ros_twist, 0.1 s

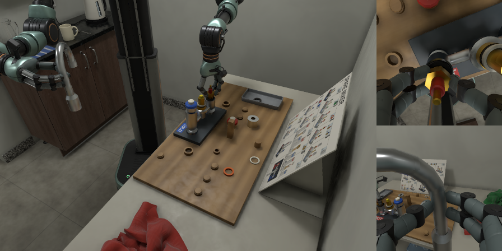R 605 -31 367, 14 97 -17, 99 -15 0, 13, tips 0 -15 144, 12 15 145, -12 14 145. L 302 380 124, 0 0 -100, 61 -80 0, 20, tips 0 19 144, 12 -19 146, -12 -17 145. Base. Camera 1230 348 717, -77 -5 -64, -4 100 -3

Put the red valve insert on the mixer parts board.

right_twist: {linear: {x: 0.000, y: 0.000, z: 0.000}, angular: {x: 0.00, y: 0.00, z: 0.00}}
right_gripper: {position: 0.000}
right_thumb: {thumb_x: 0.000, thumb_y: 0.000, thumb_z: 0.000}
right_index: {index_x: 0.000, index_y: 0.000, index_z: 0.000}
right_middle: {middle_x: 0.000, middle_y: 0.000, middle_z: 0.000}
left_twist: {linear: {x: 0.025, y: 0.036, z: 0.080}, angular: {x: 0.00, y: 0.00, z: 0.00}}
left_gripper: {position: 0.005}
left_thumb: {thumb_x: 0.000, thumb_y: 0.000, thumb_z: 0.000}
left_index: {index_x: 0.000, index_y: 0.000, index_z: 0.000}
left_middle: {middle_x: 0.000, middle_y: 0.000, middle_z: 0.000}
cmd_vel: {linear: {x: 0.000, y: 0.000}, angular: {z: 0.00}}
